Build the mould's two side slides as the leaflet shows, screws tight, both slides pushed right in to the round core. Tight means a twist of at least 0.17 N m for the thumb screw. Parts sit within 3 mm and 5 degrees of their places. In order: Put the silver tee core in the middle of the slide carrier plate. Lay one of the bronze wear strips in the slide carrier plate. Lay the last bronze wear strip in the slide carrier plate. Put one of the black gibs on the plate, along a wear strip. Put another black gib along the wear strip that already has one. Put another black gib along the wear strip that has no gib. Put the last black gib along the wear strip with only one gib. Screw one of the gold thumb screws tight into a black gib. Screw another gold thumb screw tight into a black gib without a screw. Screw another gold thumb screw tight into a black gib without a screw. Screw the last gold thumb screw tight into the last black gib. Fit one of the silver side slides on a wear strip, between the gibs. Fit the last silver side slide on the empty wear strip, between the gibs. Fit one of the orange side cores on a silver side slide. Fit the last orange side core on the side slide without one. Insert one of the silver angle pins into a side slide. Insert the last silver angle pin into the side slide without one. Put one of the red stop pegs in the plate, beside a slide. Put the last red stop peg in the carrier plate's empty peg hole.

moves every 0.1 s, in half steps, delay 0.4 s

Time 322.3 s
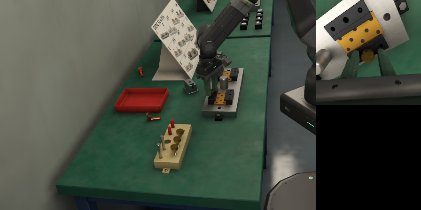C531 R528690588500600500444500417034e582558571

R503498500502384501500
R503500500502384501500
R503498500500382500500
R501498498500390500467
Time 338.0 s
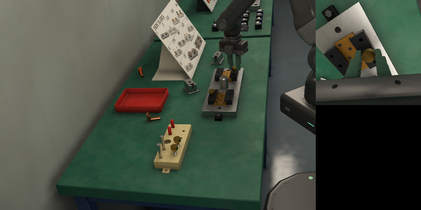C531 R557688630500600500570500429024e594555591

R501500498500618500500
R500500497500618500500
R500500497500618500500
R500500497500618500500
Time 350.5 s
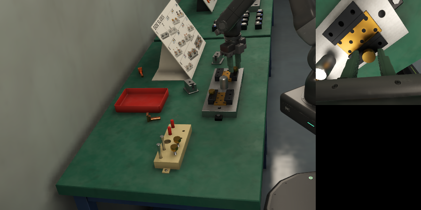C531 R557689630500600500573500569034e593555591

R500498497500510500500
R500498497500550500500
R500498497500594500500
R500498497500614500500
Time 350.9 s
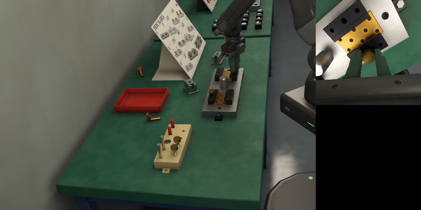C531 R557689630500600500569500572024e593555591

R500498497500618500500
R500498497500620500500
R500498497500620500500
R500498497500620500500
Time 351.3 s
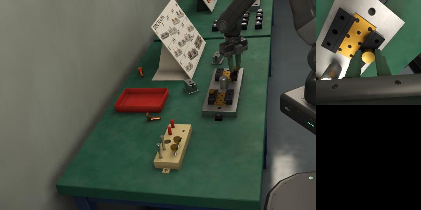C531 R557689630500600500594500533023e593555591

R500498497500620500500
R500498497500620500500
R500498497500620500500
R500498497500620500500
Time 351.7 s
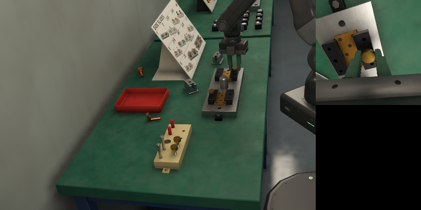C531 R557689630500600500585500447023e593555591

R500498497500620500500
R500498497500618500500
R500498497500618500500
R500498497500620500500
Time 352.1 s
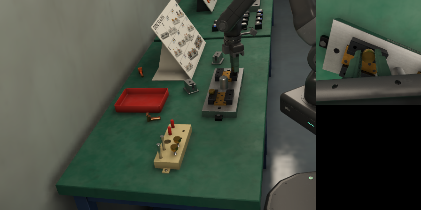C531 R557689630500600500512500401023e593555591

R500498497500620500500
R498498499500620500500
R500498497500620500500
R500498497500620500500
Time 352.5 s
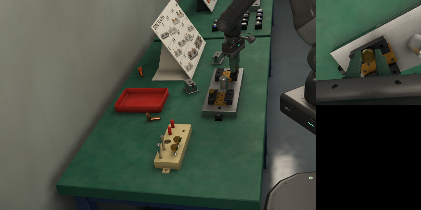C531 R557689630500600500431500428024e593555591

R500498497500618500500
R500498497500618500500
R500498497500620500500
R500498497500620500500
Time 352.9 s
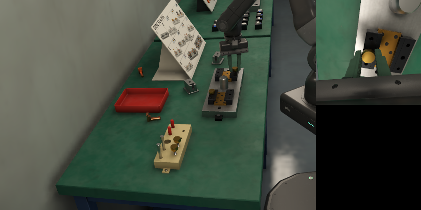C531 R557689630500600500400500509023e593555591

R500498497500620500500
R500498497500620500500
R500498497500610500500
R500498497500570500500
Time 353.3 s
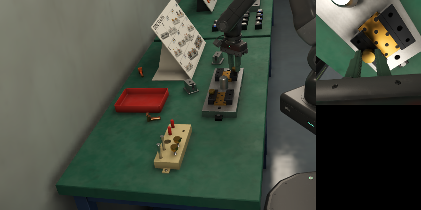C531 R557689630500600500445500583023e593555591

hold
hold
hold
R500498497500502500515
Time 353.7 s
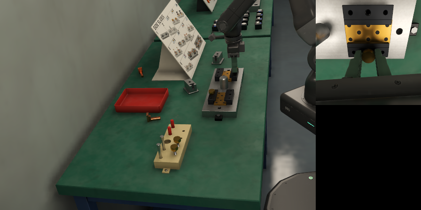C531 R557689630500600500523500597023e593555591

R500498497500502500510
hold
hold
hold
hold
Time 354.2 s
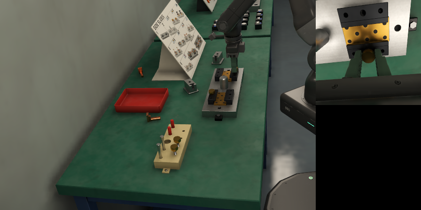C531 R557689630500600500528500596023e593555591

R503500500500472500500
R503500500500426500500
R501498498500394500500
R501498498500384500500
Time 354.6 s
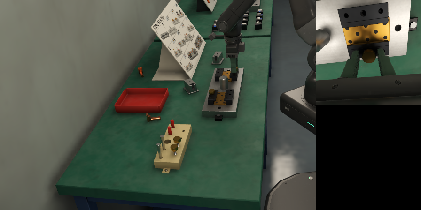C531 R557689630500600500528500596033e593555591

R501500498500382500500
R501500498500382500500
R501498498500382500500
R501498498500382500500
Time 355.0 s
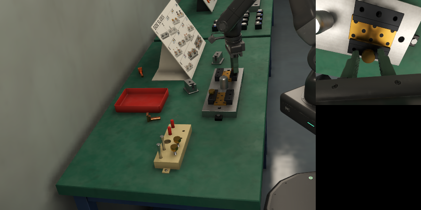C531 R557689630500600500481500598034e593555591

R501498498500382500500
R501500498500382500500
R501500498500382500500
R501500498500382500500
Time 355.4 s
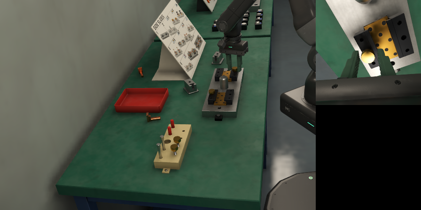C531 R557689630500600500412500547034e593555591

R501498498500382500500
R501498498500382500500
R501498498500384500500
R501498498500384500500
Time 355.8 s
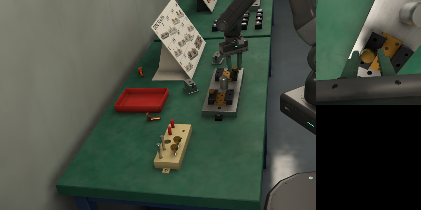C531 R557689630500600500408500460034e593555591

R501500498502382501500
R501500498502382501500
R502498497500382500500
R501498498500382500500
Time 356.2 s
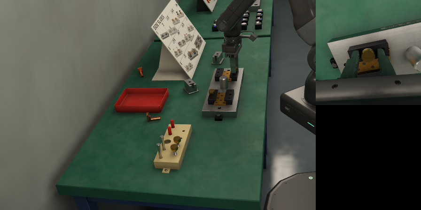C531 R557689630500600500473500404034e593555591

R501498498500382500500
R501500498500382500500
R500500497502382501500
R501498498502382501500
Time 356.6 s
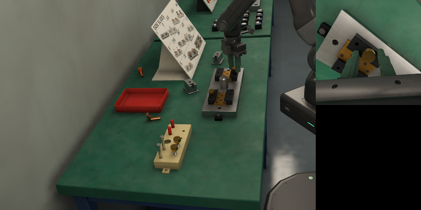C531 R557689630500600500558500418034e593555591

R501498498500382500500
R501500498500382500500
R501500498500410500467
R501498498500456500500
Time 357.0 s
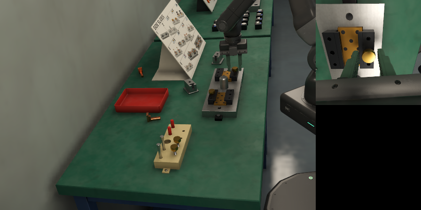C531 R557689630500600500600500494034e593555591

hold
hold
hold
hold
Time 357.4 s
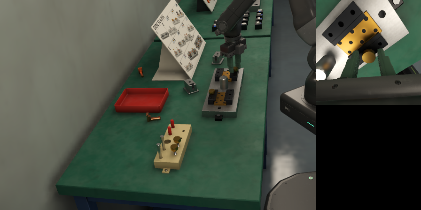C531 R557689630500600500573500568033e593555591

R500500497500528500500
R500500497500574500500
R500500497500606500500
R500500497500618500500
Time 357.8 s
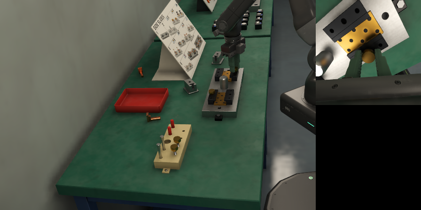C531 R557689630500600500569500572024e593555591

R500500497500620500500
R500500497500620500500
R500500497500620500500
R500500497500620500500
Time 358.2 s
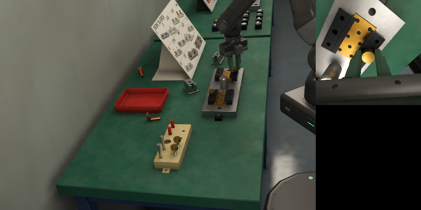C531 R557689630500600500594500533024e593555591

R500500497500618500500
R500500497500618500500
R500500497500620500500
R500500497500620500500
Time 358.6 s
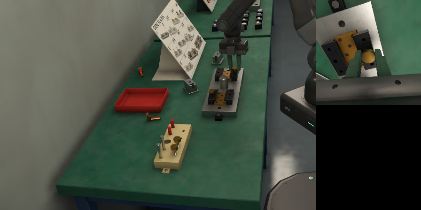C531 R557689630500600500585500447024e593555591

R498500499500620500500
R498500499500620500500
R498500499500618500500
R498500499500618500500
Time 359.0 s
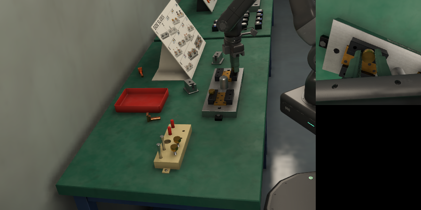C531 R557689630500600500512500401024e593555591

R498500499500620500500
R498500499500620500500
R498500499500620500500
R498500499500620500500
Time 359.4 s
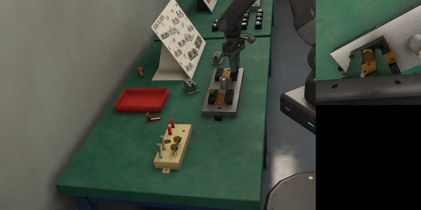C531 R557689630500600500431500428024e593555591

R500500500500618500500
R500500500500618500500
R501500498500620500500
R501500498500620500500
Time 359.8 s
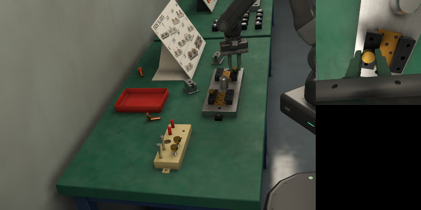C531 R557689630500600500400500509024e593555591

R501500498500618500500
R501500498500618500500
R501500498500592500500
R501500498500544500500
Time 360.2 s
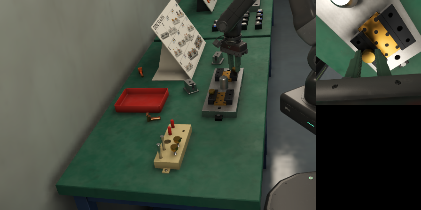C531 R557690630500600500445500583024e593555591

hold
hold
R501500498500500500515
R501500498500500500510
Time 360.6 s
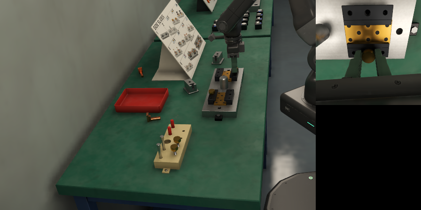C531 R557690630500600500523500597024e593555591

hold
hold
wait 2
R500498497500492500500
R500498497500450500500
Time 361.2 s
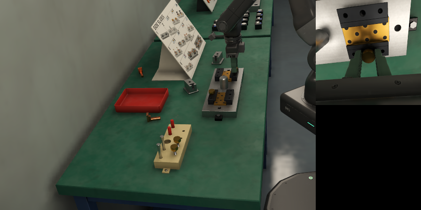C531 R557690630500600500528500596031e593555591

R501498498500408500500
R501498498500388500500
R501500498500384500500
R501500498500384500500
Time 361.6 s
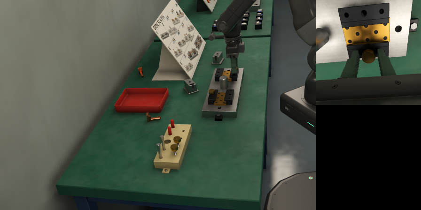C531 R557690630500600500521500598034e593555591

R501498498500384500500
R501498498500384500500
R501500498500384500500
R501500498500384500500
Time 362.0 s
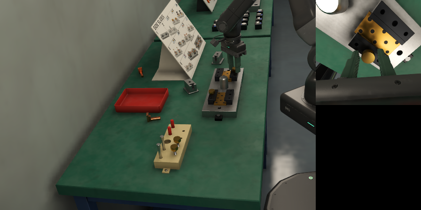C531 R557690630500600500441500581034e593555591

R501498498500384500500
R502498497500384500500
R501500498498384499500
R501500498500384500500
